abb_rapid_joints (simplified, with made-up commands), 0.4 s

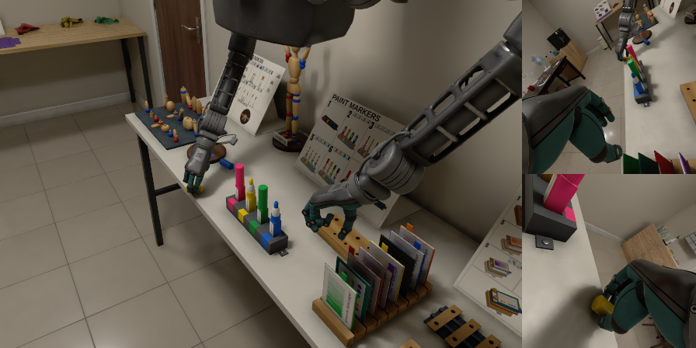R joints -56 14 -8 97 -36 0 15, 100 -246 820, 14 -21 -97, 84 55 0, 21, tips 15 26 124, 24 61 125, 6 62 125, -10 41 64. L joints 30 102 -101 130 -46 10 66, 140 330 1032, 1 0 -100, -26 97 0, 40, tips 15 -19 125, 24 -74 126, 6 -74 125, -10 -40 66. Torso joints 631. Base. Camera 683 706 1585, -57 -62 -54, -74 67 1
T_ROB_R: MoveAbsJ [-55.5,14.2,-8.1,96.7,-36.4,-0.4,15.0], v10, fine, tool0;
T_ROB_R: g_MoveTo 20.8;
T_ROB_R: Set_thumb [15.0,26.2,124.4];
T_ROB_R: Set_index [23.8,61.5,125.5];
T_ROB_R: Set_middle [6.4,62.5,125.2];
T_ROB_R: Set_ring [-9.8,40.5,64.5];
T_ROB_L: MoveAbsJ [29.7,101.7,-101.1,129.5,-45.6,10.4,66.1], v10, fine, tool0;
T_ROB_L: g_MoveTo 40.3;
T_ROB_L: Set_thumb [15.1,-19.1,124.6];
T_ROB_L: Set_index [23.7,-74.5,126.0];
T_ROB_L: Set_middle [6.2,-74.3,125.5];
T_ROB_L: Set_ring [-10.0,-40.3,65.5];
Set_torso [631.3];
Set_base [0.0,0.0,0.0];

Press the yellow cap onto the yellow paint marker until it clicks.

T_ROB_R: MoveAbsJ [-57.7,16.5,-8.8,101.0,-35.5,-2.8,15.5], v50, fine, tool0;
T_ROB_R: g_MoveTo 5.0;
T_ROB_R: Set_thumb [18.1,55.5,113.7];
T_ROB_R: Set_index [21.8,47.4,120.4];
T_ROB_R: Set_middle [5.3,48.5,119.1];
T_ROB_R: Set_ring [-9.8,40.5,60.5];
T_ROB_L: MoveAbsJ [29.7,101.6,-101.1,129.5,-45.7,10.4,66.2], v10, fine, tool0;
T_ROB_L: g_MoveTo 40.1;
T_ROB_L: Set_thumb [15.6,-19.0,124.6];
T_ROB_L: Set_index [23.7,-74.3,125.9];
T_ROB_L: Set_middle [6.6,-75.0,125.5];
T_ROB_L: Set_ring [-10.2,-40.2,65.5];
